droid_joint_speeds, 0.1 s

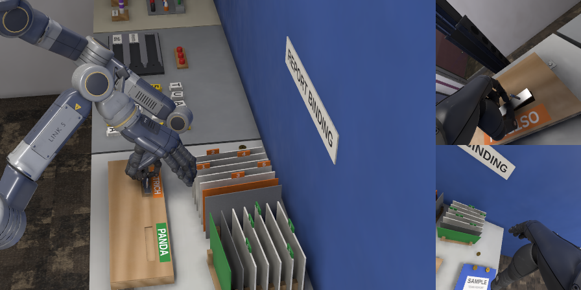R joints 43 72 -57 101 49 -97 39, 539 -203 1318, 0 0 -100, 100 0 0, 96, tips 15 -12 123, 21 106 124, 4 106 125, -13 107 122, -28 104 102. L joints 44 47 -95 44 77 -91 -155, 369 288 895, 0 0 -100, 94 33 0, 7, tips 18 -31 107, 18 -61 107, 6 -45 63, -10 -43 56, -22 -42 51. Torso joints 834. Base. Camera 779 -1235 2135, -10 81 -58, 99 12 0

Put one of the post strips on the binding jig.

[0.00, 0.00, 0.00, 0.01, 0.00, 0.00, 0.00, 0.00, 0.000, 0.000, 0.000, 0.000, 0.000, 0.000, 0.000, 0.000, 0.000, 0.000, 0.000, 0.000, 0.000, 0.000, 0.000, 0.00, -0.01, -0.08, 0.10, -0.10, 0.04, -0.08, 1.00, 0.000, 0.000, 0.000, 0.000, 0.000, 0.000, 0.000, 0.000, 0.000, 0.000, 0.000, 0.000, 0.000, 0.000, 0.000, 0.000, 0.000, 0.000, 0.00]
